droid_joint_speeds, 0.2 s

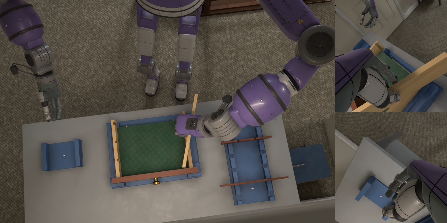R joints 34 75 -56 110 28 -31 -138, 468 -334 111, 94 27 -20, -17 -15 -97, 16, tips 15 31 125, 22 62 125, 4 62 125, -12 63 122. L joints 106 50 -113 98 116 -49 -58, 434 151 169, 2 11 -99, 2 99 11, 4, tips 16 -35 124, 26 -54 125, 4 -54 125, -12 -54 122. Torso joints 515. Base. Camera 622 112 1193, -22 -4 -98, -16 99 0

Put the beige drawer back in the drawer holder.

[0.00, 0.00, 0.00, 0.00, 0.00, 0.00, 0.00, 0.83, 0.000, 0.000, 0.000, 0.000, 0.000, 0.000, 0.000, 0.000, 0.000, 0.000, 0.000, 0.000, -0.06, -0.58, 0.11, -0.18, -0.06, -0.47, -0.47, 1.00, 0.000, 0.000, 0.000, 0.000, 0.000, 0.000, 0.000, 0.000, 0.000, 0.000, 0.000, 0.000, 0.000, 0.000, 0.000, 0.00]
